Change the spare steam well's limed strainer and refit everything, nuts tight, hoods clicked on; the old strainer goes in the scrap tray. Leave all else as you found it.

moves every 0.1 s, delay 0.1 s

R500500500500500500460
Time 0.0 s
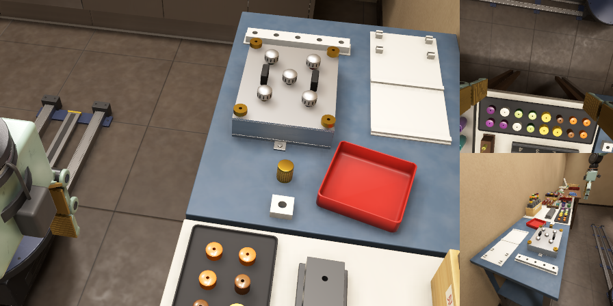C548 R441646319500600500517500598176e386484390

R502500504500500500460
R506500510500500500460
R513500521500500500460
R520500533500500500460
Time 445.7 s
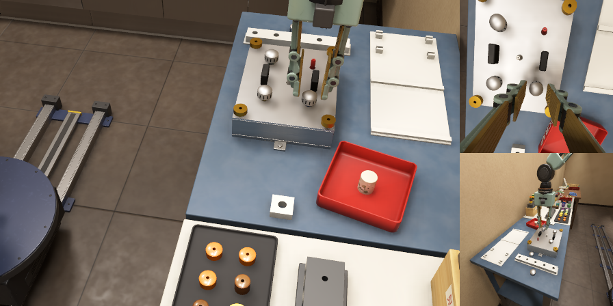C548 R537672448500600500598500482042e450509462

R510489544
R511493549
R511497552
R511500552
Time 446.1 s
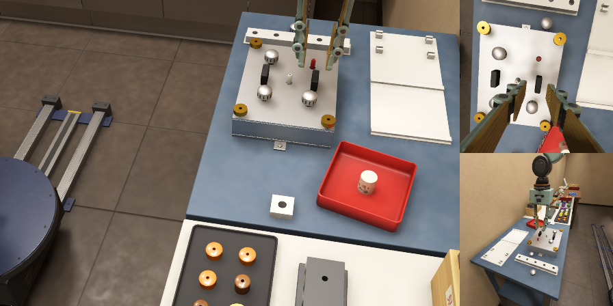C548 R541666464500600500598500482042e450507473

R511505552
R512510550
R510519546
R509527540
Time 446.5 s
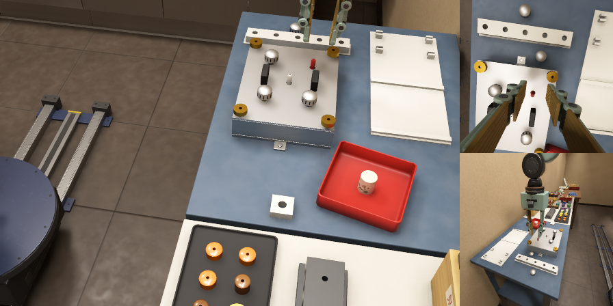C548 R546668485499600499598500482042e453511486

R506534528
R505535517
R502530508
R500521503
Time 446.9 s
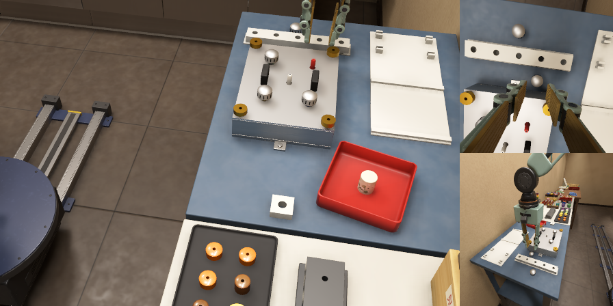C548 R549680498499600499598501482042e458522494

R500509500
hold
hold
hold
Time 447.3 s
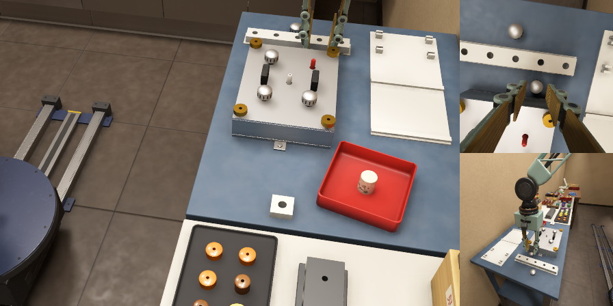C548 R549686499500600500598500482042e459525494

R500506500
R500512500
R500517500
R500517500
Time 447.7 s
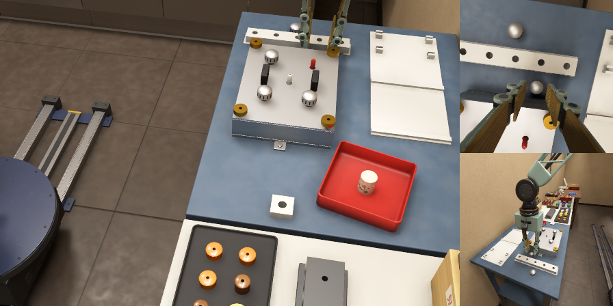C548 R549688499500600500598500482042e460526494

R500512500
R500507500
R500503500
hold
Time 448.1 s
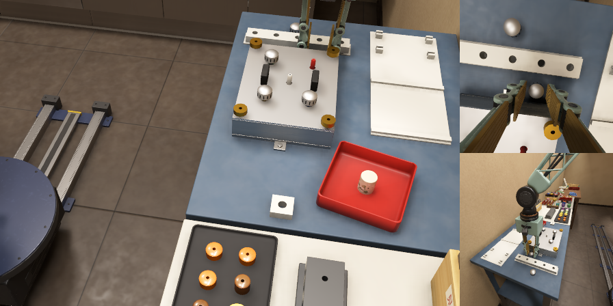C548 R549694499500600500598500482042e462530494

hold
R500500500500500500460
R500500500500500500460
R500500500500500500460
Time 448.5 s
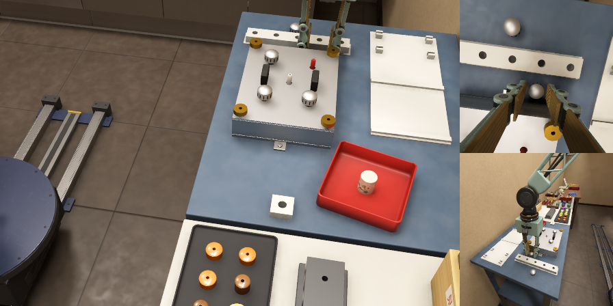C548 R549694499500600500598500482042e462530494

R500500500500500500468
hold
hold
hold
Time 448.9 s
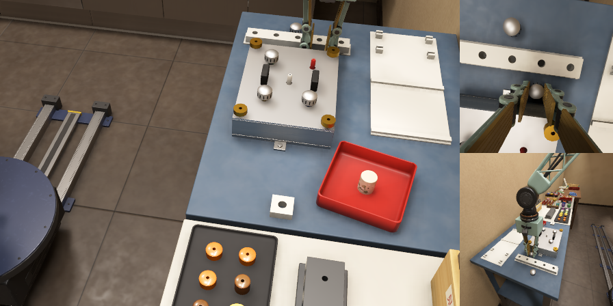C548 R549694499500600500598500482029e462530494

hold
R500496500
R500492500
R500486500
R500480499
R499469497
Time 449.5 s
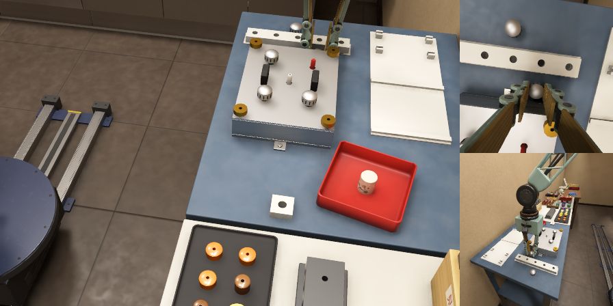C548 R549691499500600500598500482029e461528494

R498460493
R496460486
R494466478
R491476468
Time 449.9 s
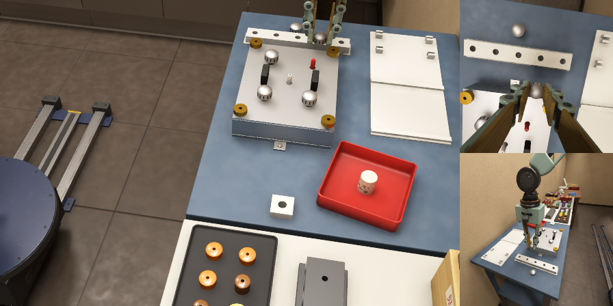C548 R548676496501600500598499482029e456517492

R489485461
R490495462
R491504468
R495510480
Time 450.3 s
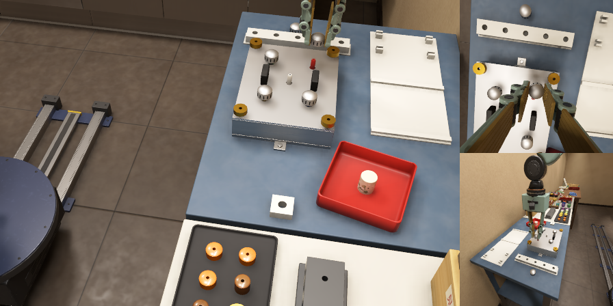C548 R544669482500600501598500482029e452510483

R498511491
R499507498
hold
hold
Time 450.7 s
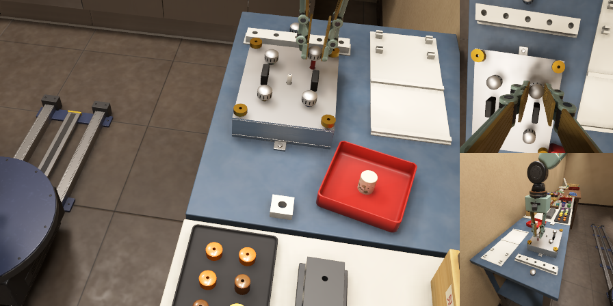C548 R542673476500600501598500482029e453512480

hold
R500504500
R501507500
R501509500
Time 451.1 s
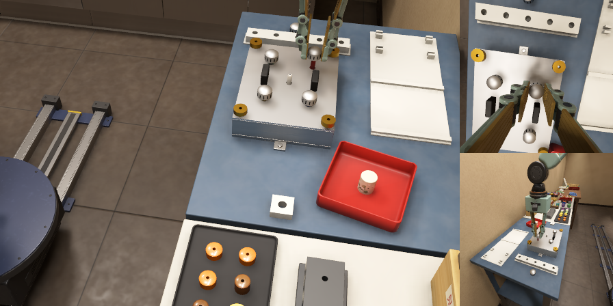C548 R542673476500600500598500482029e453512480

R500509500
R500509500
R500509500
R500508500
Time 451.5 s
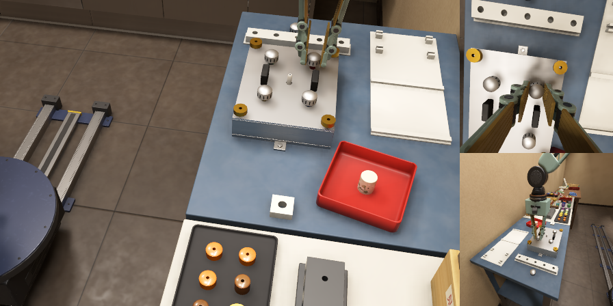C548 R542677476500600500598500482029e454515480

R500508500
R500508500
hold
hold
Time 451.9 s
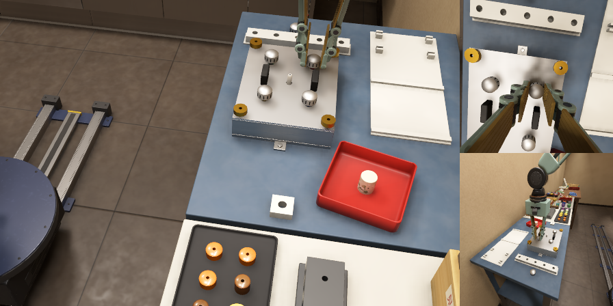C548 R542678476500600500598500482029e455515480

R500504500500500500513
R500501500
R500500500
hold
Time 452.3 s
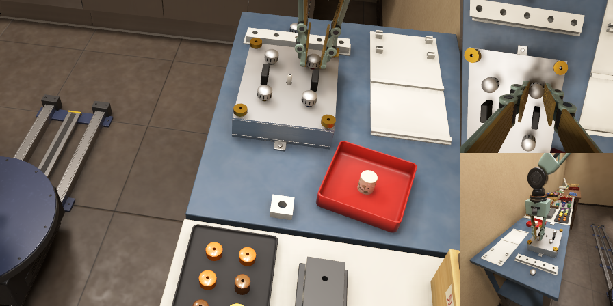C548 R542678476500600500598500482034e455515480

hold
hold
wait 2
R500496500
R500491500
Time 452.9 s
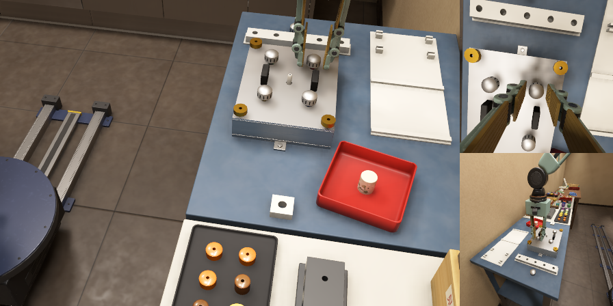C548 R542678476500600500598500482042e455515480

R500485500
R500482502
R499485511
R498492522
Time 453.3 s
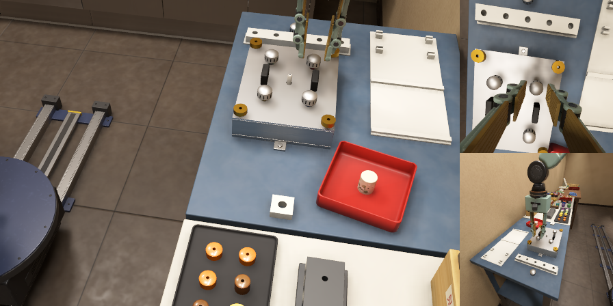C548 R542671478500600500598500482042e452510481

R498498536
R498499546
R497500552
R497502552
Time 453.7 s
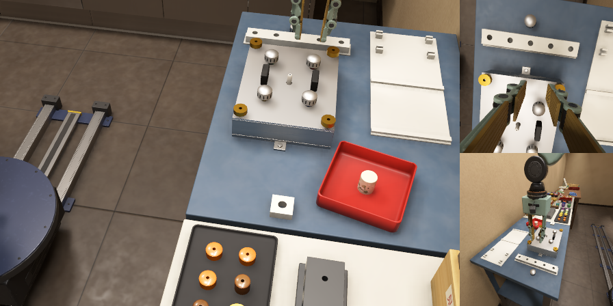C548 R541670496500600500598500482042e451509492

R497505552
R497508551
R497514550
R497519546
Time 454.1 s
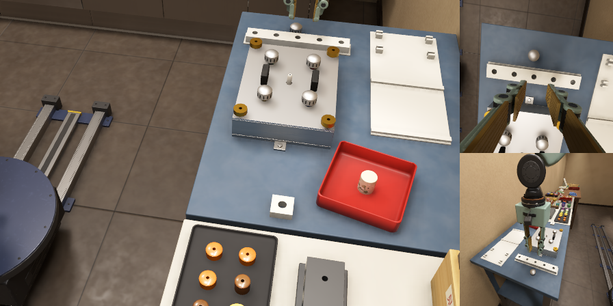C548 R540674517500600499598500482042e452512505

R498524536
R499526525
R499523513
R499518505
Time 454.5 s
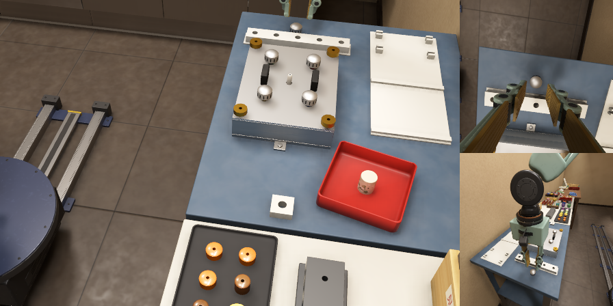C548 R540683528499600499598500482042e454518512

R500508501
hold
hold
hold
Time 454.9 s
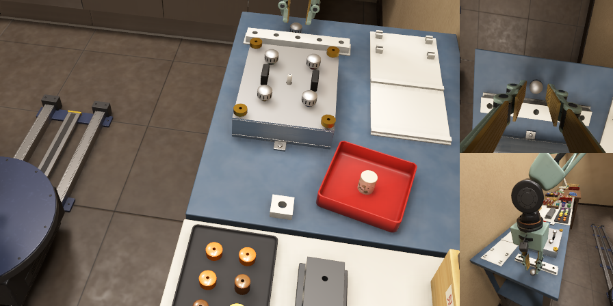C548 R540686529500600500598500482042e455521513

R500506500
R500512499
R500516499
R500516500
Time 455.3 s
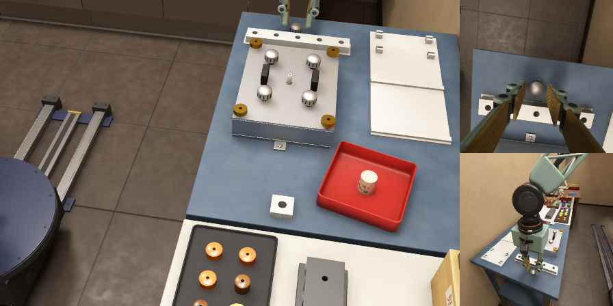C548 R540690529500600500598500482042e456523513

R500512500
R500508500
R500503500
hold
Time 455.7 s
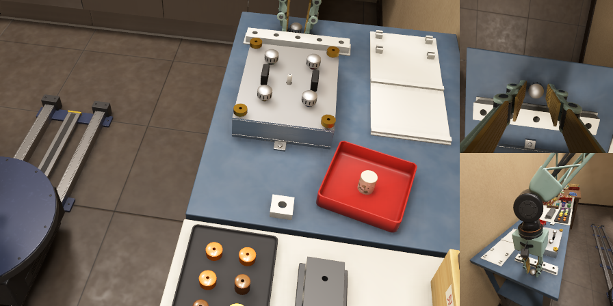C548 R540694529500600500598500482042e457526513

hold
R499500500500500500460
R500500500500500500460
R500500500500500500460
hold
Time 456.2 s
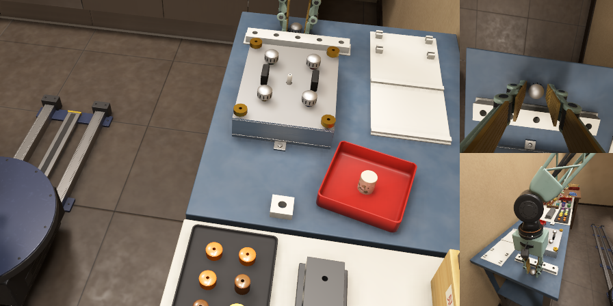C548 R540694529500600500598500482031e457526513

R500500500500500500470
hold
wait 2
R500497500
R500492500
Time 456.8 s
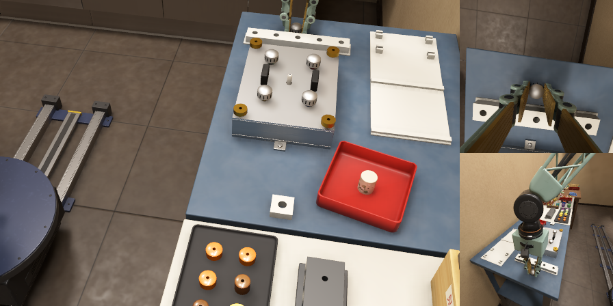C548 R540694529500600500598500482029e458526513

R500485500500499500500
R499479498500497500500
R499469491500488500500
R497463482500477500500
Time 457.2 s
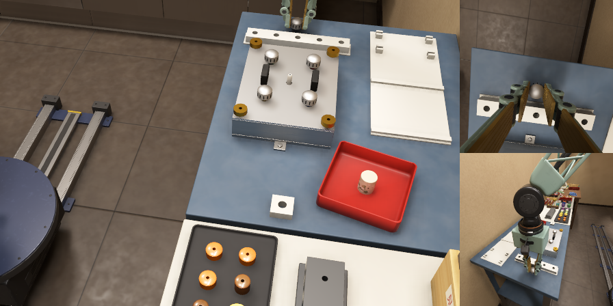C548 R539689529500600500599500484029e456522513

R495464469500471501500
R494471460500469502500
R493479454499469502500
R492485451499469501500
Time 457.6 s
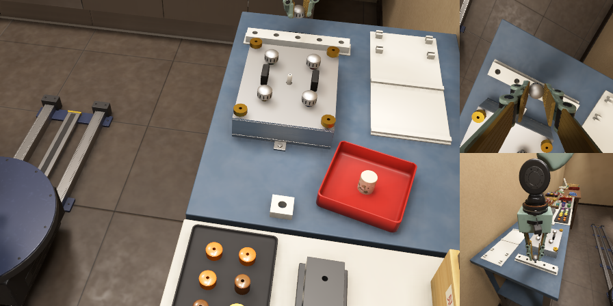C548 R538674517501600500597499522029e451510505

R492490449499469501500
R492493449499468501500
R492495448499468501500
R491497448499468500500
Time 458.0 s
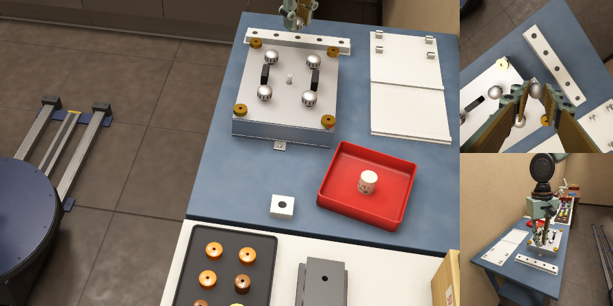C548 R534669496500600501578499563029e448504492

R492499448499469500500
R492501449499469500500
R493504455499472501500
R494508463499476501500
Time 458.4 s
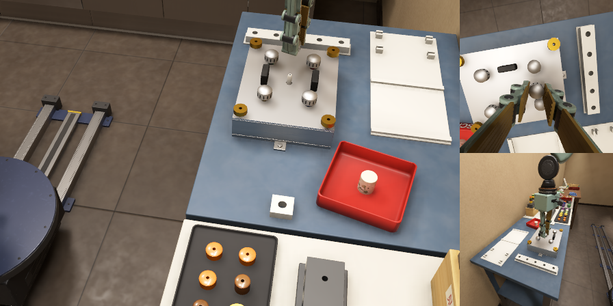C548 R530669472500600501536499593029e446501475

R496510476498485500500
R498510488498493500500
R499507496498498500500
R500503500499499500500
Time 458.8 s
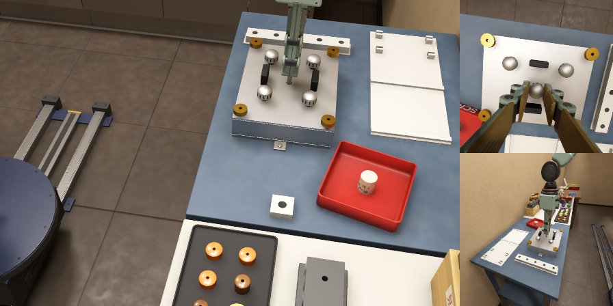C548 R529673463500600500518500598029e447504472

hold
R500499500
hold
R500503500
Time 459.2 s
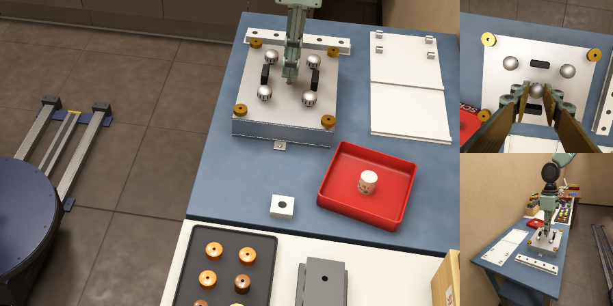C548 R529673464500600500517500598029e447503472

R500506500
R500509500
R500509500
R500509500
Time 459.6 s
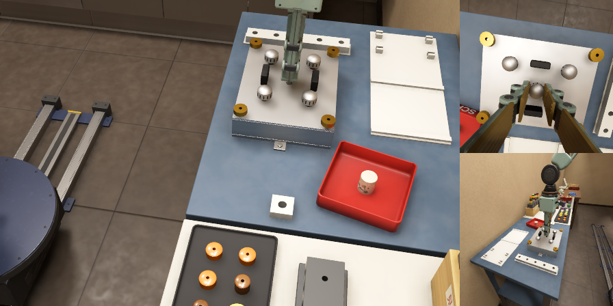C548 R529675463500600500518500598029e448505472

R500509500
R500509500
R500509500
hold
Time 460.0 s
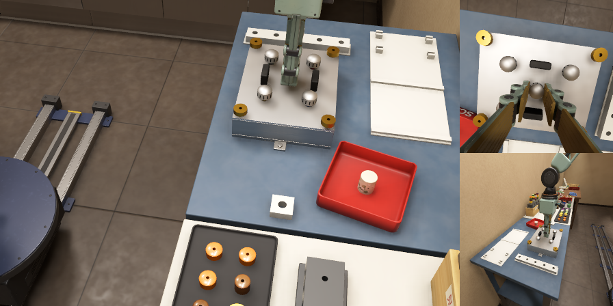C548 R529678464500600500518500598029e449507472

hold
R500505500500500500513
R500501500
R500500500
hold
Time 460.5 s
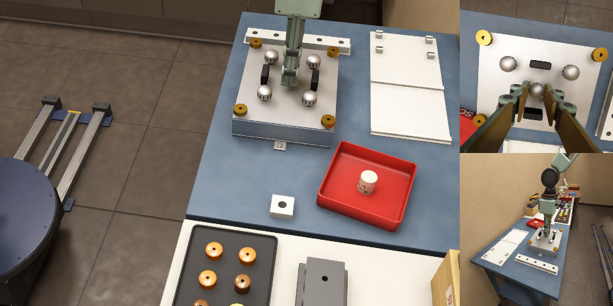C548 R529678463500600500518500598037e449507472

hold
hold
hold
hold
R500491500
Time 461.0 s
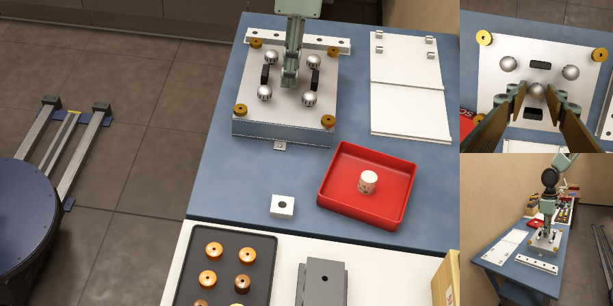C548 R529678464500600500518500598042e449506472

R500480500500500500540
R500462500500500500540
R500451500500500500540
R500444500500500500534
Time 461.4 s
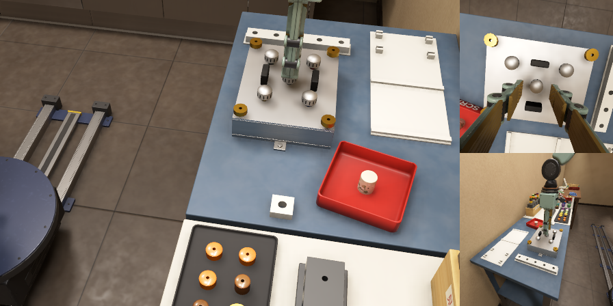C548 R529667463500600500518500598064e446501472

R500447500
R500459500
R500473500
R501488500
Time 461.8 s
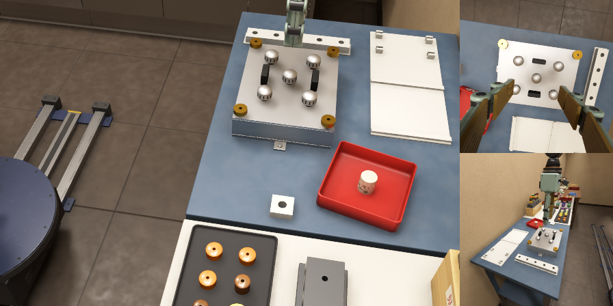C548 R528647464501600500518500598090e437489473

R501496500
hold
hold
hold
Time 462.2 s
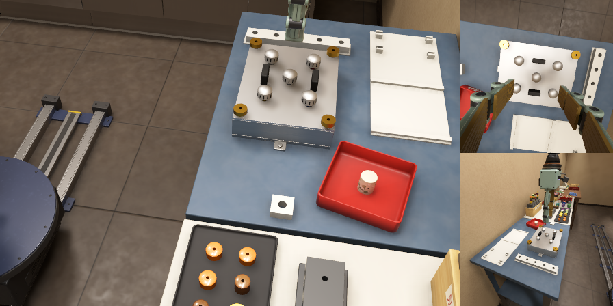C548 R529645464500600500518500598090e436488473

hold
hold
hold
hold
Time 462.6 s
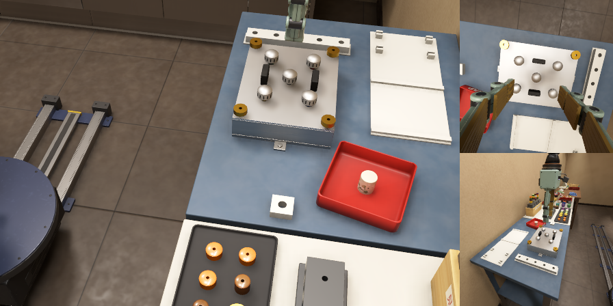C548 R529645464500600500518500598090e436488473

hold
hold
hold
hold
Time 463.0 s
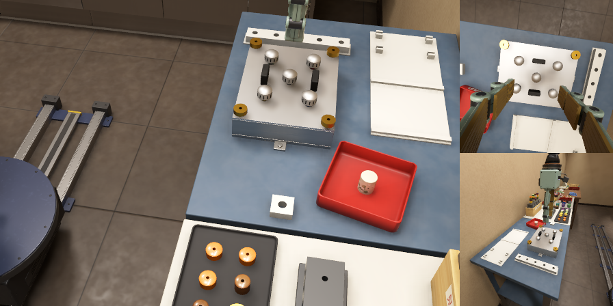C548 R529645464500600500518500598090e436488473

done
